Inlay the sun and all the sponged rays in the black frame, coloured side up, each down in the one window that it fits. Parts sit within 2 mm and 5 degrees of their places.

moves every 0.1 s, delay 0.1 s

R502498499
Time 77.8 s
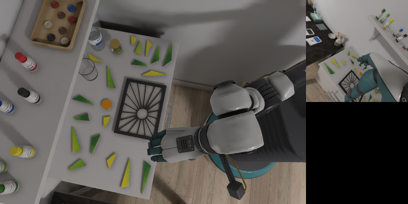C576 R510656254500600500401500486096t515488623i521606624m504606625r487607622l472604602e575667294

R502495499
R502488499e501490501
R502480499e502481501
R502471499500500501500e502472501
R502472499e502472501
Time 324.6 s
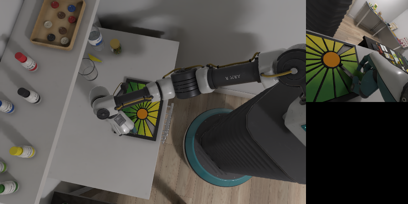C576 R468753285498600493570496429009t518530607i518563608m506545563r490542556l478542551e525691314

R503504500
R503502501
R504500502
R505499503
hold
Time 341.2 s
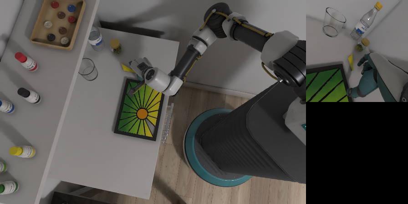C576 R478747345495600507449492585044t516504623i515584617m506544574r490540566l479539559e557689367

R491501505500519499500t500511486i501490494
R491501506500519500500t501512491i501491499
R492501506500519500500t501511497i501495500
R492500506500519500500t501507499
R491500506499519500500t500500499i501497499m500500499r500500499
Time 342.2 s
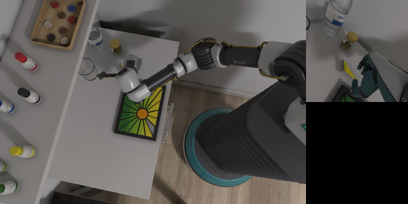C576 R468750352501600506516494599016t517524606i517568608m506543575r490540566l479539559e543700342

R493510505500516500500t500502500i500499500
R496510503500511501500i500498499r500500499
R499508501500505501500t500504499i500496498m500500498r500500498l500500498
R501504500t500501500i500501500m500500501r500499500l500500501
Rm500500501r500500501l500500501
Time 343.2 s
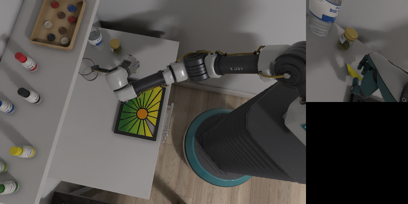C576 R466755354502600505532495595013t517527606i517568608m506543574r490540566l478539560e538700334

R502508501
R502508500
R501505499
R501502499
R501501499
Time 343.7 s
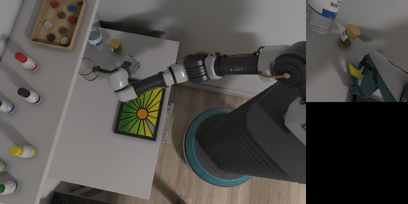C576 R466759354502600505532495595013t517527606i517568608m506543574r490540566l478539560e538700332

hold
hold
hold
Rt500505500i500495500
hold
hold
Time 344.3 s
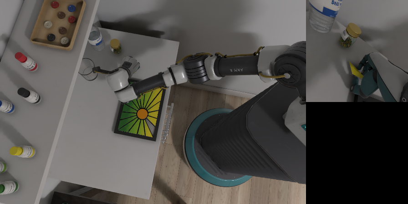C576 R466759354502600505532495595009t517530606i518564608m506543574r490540566l478539560e538700332

Ri501495500
Ri500495500
Rt500498499i500499499
Rt501501498i501498498m500500497r500501498l501500498
Rt501504497i501497497r500500497
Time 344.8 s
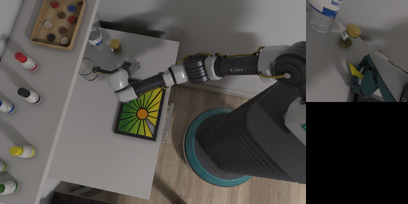C576 R466759354502600505532495595007t517530606i518561607m506543573r490540565l479539559e538700332

Rt501504498m500500497l501500497
Rt500505499i500495499m500500497r500500497l501500497
Rm500500497r500500497
Ri501494498m500500497r500500497l500500498
Rt500505498i501493497m500500497r500500497l500500498
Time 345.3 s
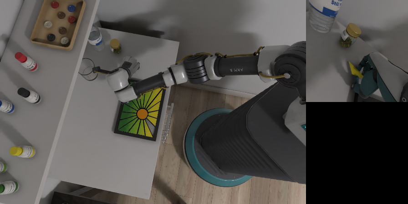C576 R466759354502600505532495595005t518532606i518561608m506543569r490540561l479539555e538700332

Rt500506497m500500497l500500498
Rm500500497r500501497l500501498
R502497500
Rt500505498m500501497l500501498
R502497501r499501498
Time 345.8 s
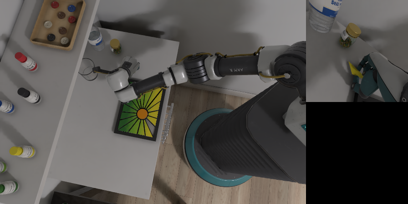C576 R466759354502600505532495595005t518532606i518561608m506544565r491541558l479540553e538700332

R502498500
hold
Rr500502499l500501499
R501497499
R501487499
R502476497500498500500
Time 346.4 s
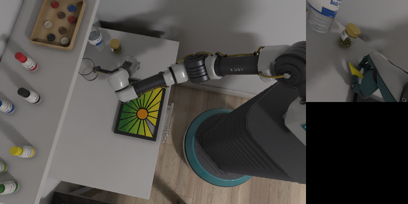C576 R466759354502600505532495595005t517532606i518561608m506545563r490543556l478542551e538700333

R505472490500489501500
R510477479500478501500
R515485469501468501500
R517493463500461502500
R518498460499458502500
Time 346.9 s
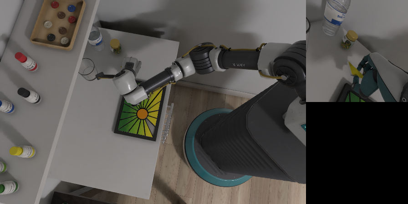C576 R471749343497600506492494600005t517532606i518561608m506545563r490543556l478542551e550703345

R517499460499458502500
R516500460499458502500
R516500461499458502500
R516499460498458501500
R515499461498459501500
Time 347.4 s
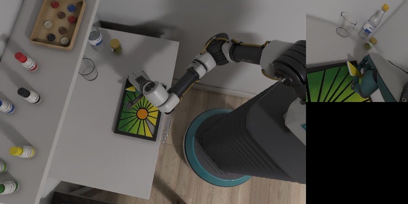C576 R479749324492600500428494569005t517532606i518561608m506545563r490543556l478542551e565704356

R515499461497458501500
R515500460497458501500
R515500460497458501500
R515500460497458500500
R514500460497457500500
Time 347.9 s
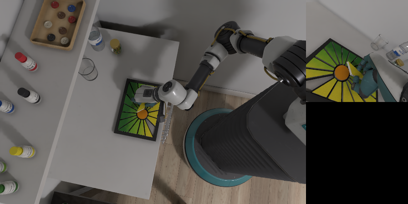C576 R486749306494599492401494511005t517532606i518561608m506545563r490543556l478542551e571699365

R514500460498458499500
R512502463498461499500
R511503466498465499500
R507504476498476499500
R503503487498488499500
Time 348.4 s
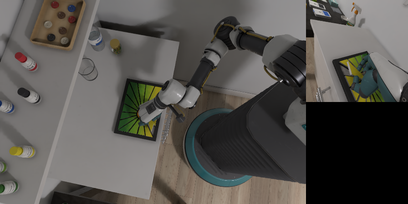C576 R493750288501599488415495447005t517532606i518561608m506545563r490543556l478542551e568698364

R500502496
R500500499500499500500
hold
hold
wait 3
R499500498
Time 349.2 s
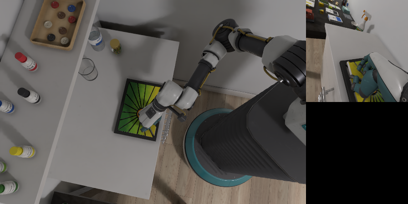C576 R493751286503599487419495442005t517532606i518561608m506545563r490543556l478542551e568699364

hold
hold
R500499499
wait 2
R500502499500501500500
R499505499500501499500
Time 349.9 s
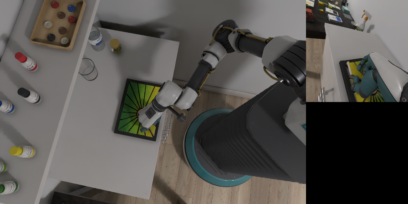C576 R493752286503599487418495442005t517532606i518561608m506545563r490543556l478542551e568700363

R499506498
R500505498
R500503500
R499501502
R498500503
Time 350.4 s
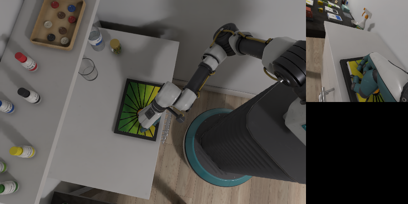C576 R492755287504599487418495443005t517532606i518561608m506545563r490543556l478542551e569701362

R498499502
hold
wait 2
Rt501504498i501495498
Rt500501499i500498499
Rt500499500i500501500
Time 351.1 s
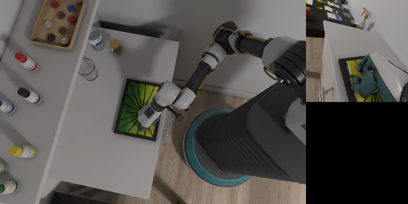C576 R492754287503599487418495443005t518532606i518561608m506545563r490543556l478542551e568700362

Rt499496500i499503500
Rt499495501i499504500
Ri500503500
R501499498t500498500
hold
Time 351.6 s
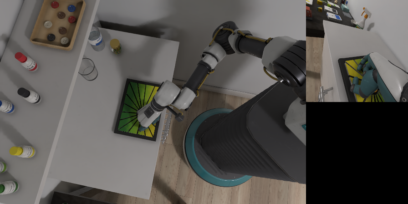C576 R491754287504599487418495443012t517528607i518565608m506545563r490543556l478542551e568700362

hold
hold
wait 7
R500492499
R497484502500498500500t499493501i499506500m500499502r500499502l500499501
R486479510501492501500t498489501i498512500m500499506r500498504l500499504
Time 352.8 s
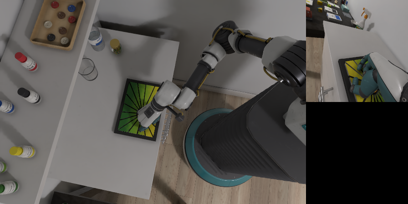C576 R491752288504599487419495442014t517526606i518566608m506544563r490543556l478541551e566697364

R475478519502485501500r500499503l500499503
R469479524502482501500t499495500m500500506r500499506l501499505
R471482523502482501500m500500506
R475486521502483501500r500500504l500500503
R477487522503483501500r500500502l500500502
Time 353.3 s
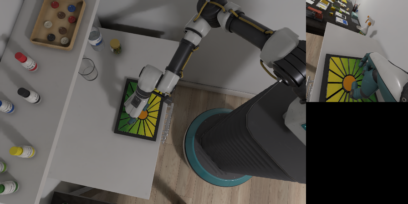C576 R477743300505600492440497420028t516517607i516577608m506543573r490541563l478540557e545667373

R478486523503482501500r500500502l500500502
R480486525502480502500m500500501
R481485526502479502500
R482483530502476502500r500499501
R484480537502471503500l501499501
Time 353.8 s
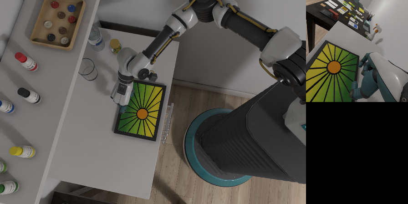C576 R467737313504600497468499405028t516517607i516577608m506543574r490541565l478540559e539661370

R487480537502470503500
R493483532502475503500
R498490521501483502500
R501495510501491501500
hold
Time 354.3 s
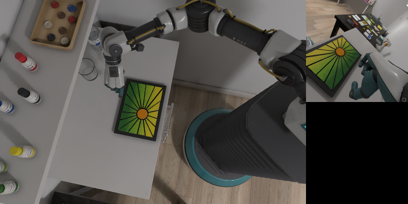C576 R462731326500600499504499400028t516517607i516577608m506543574r490540566l479539560e535666365

R502498499
hold
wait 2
R502498500
R503498500
hold
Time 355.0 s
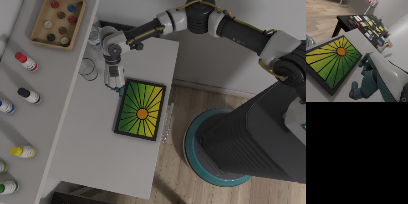C576 R463731327500600500504500400028t516517607i516577608m506543574r490540566l479539560e535666365

hold
hold
hold
hold
hold
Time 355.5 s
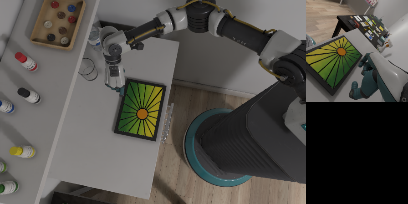C576 R463731327500600500504500400028t516517607i516577608m506543574r490540566l479539560e535666365

hold
hold
hold
hold
hold
